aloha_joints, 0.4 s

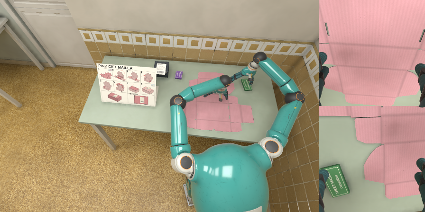R joints 126 76 -73 77 107 -99 -43, 597 -297 147, 3 13 -99, 26 96 13, 126, tips 0 -75 146, 12 74 147, -12 74 147. L joints 136 29 -75 79 94 -89 -24, 532 -108 110, 19 -8 -98, 26 97 -3, 126, tips 0 75 145, 12 -74 147, -12 -74 147. Torso joints 312. Base. Camera -104 355 1174, 51 -5 -86, -15 -99 -3
[2.365, 0.503, -1.302, 1.375, 1.638, -1.558, -0.426, 1.00, 0.000, 0.075, 0.145, 0.012, -0.074, 0.147, -0.012, -0.074, 0.147, 2.208, 1.335, -1.282, 1.342, 1.863, -1.726, -0.754, 1.00, 0.000, -0.075, 0.146, 0.012, 0.074, 0.147, -0.012, 0.074, 0.147, 0.312, 0.000, 0.000, 0.000]

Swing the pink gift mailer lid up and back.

[2.355, 0.503, -1.305, 1.383, 1.629, -1.551, -0.421, 0.79, 0.000, 0.059, 0.145, 0.012, -0.055, 0.146, -0.012, -0.055, 0.146, 2.193, 1.321, -1.284, 1.318, 1.853, -1.714, -0.771, 0.80, 0.000, -0.059, 0.145, 0.012, 0.056, 0.146, -0.012, 0.056, 0.146, 0.312, 0.000, 0.000, 0.000]
